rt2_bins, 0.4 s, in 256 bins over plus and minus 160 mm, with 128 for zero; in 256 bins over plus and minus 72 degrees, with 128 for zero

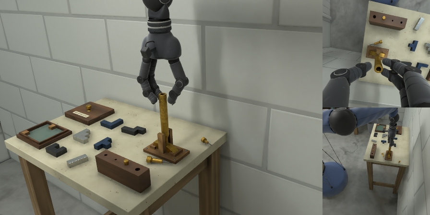R 860 -58 185, 1 1 -100, -3 100 1, 25, tips 0 -24 176, 15 25 178, -15 23 178. Camera 188 -531 509, 74 54 -40, 56 -83 -7

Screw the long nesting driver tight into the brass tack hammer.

0 129 129 128 127 128 203 211 128 127 128 128 126 128 128 125 128
